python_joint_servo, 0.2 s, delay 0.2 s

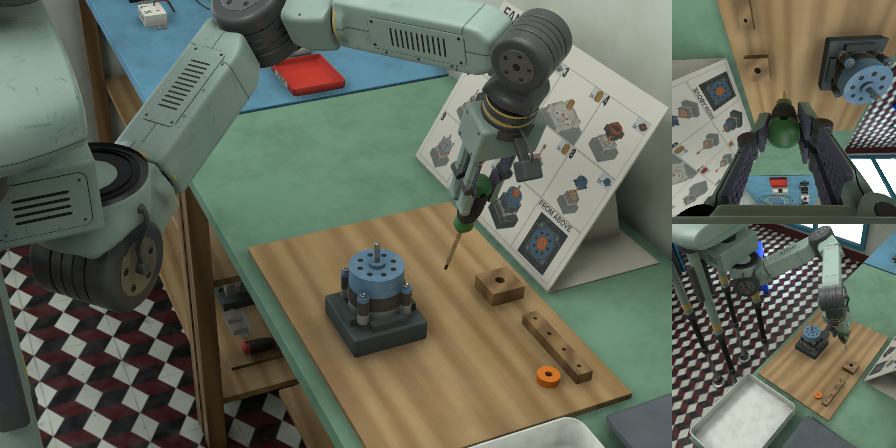R joints -42 117 82 98 75 111 37, 704 -12 197, 2 36 -93, -100 5 0, 31. Torso joints 601. Base. Camera 122 -944 864, 32 77 -55, 92 -38 0
arm.servo_j([-0.741, 2.039, 1.427, 1.709, 1.304, 1.936, 0.646])
arm.gripper.move(0.031)
torso.move(0.601)
base.move(0.000, 0.000, 0.000)

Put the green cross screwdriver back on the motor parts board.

arm.servo_j([-0.693, 2.043, 1.468, 1.717, 1.320, 1.944, 0.611])
arm.gripper.move(0.022)
